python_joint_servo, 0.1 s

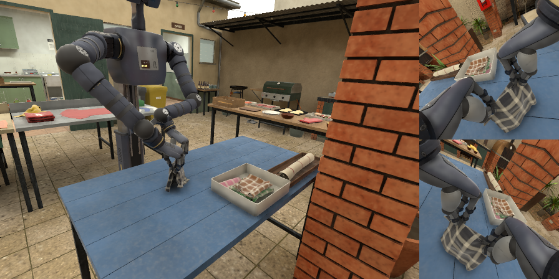R joints 76 43 -128 85 -29 8 115, 501 -177 118, -9 14 -99, 65 76 5, 1, tips 15 35 124, 21 50 125, 1 51 125, -13 47 122, -28 49 109. L joints 35 1 -84 83 -6 -87 105, 446 -100 119, 10 -14 -99, -94 -33 -5, 0, tips 16 -36 125, 22 -50 126, 8 -51 126, -13 -47 121, -27 -49 109. Torso joints 905. Base. Camera 1106 -750 529, -56 76 -32, 79 61 4
right.servo_j([1.330, 0.753, -2.228, 1.485, -0.501, 0.132, 2.004])
right.gripper.move(0.001)
right.move_thumb(0.015, 0.035, 0.124)
right.move_index(0.021, 0.050, 0.125)
right.move_middle(0.001, 0.051, 0.125)
right.move_ring(-0.013, 0.047, 0.122)
right.move_little(-0.028, 0.049, 0.109)
left.servo_j([0.608, 0.012, -1.462, 1.446, -0.108, -1.514, 1.837])
left.gripper.move(0.000)
left.move_thumb(0.016, -0.036, 0.125)
left.move_index(0.022, -0.050, 0.126)
left.move_middle(0.008, -0.051, 0.126)
left.move_ring(-0.013, -0.047, 0.121)
left.move_little(-0.027, -0.049, 0.109)
torso.move(0.905)
base.move(0.000, 0.000, 0.000)

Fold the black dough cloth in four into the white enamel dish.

right.servo_j([1.420, 0.761, -2.299, 1.549, -0.483, 0.106, 2.049])
right.gripper.move(0.000)
right.move_thumb(0.021, 0.076, 0.102)
right.move_index(0.018, 0.025, 0.113)
right.move_middle(0.005, 0.040, 0.119)
right.move_little(-0.027, 0.049, 0.109)
left.servo_j([0.639, 0.028, -1.457, 1.512, -0.076, -1.559, 1.806])
left.move_thumb(0.021, -0.078, 0.101)
left.move_index(0.018, -0.027, 0.114)
left.move_middle(0.005, -0.037, 0.119)
left.move_ring(-0.013, -0.047, 0.122)
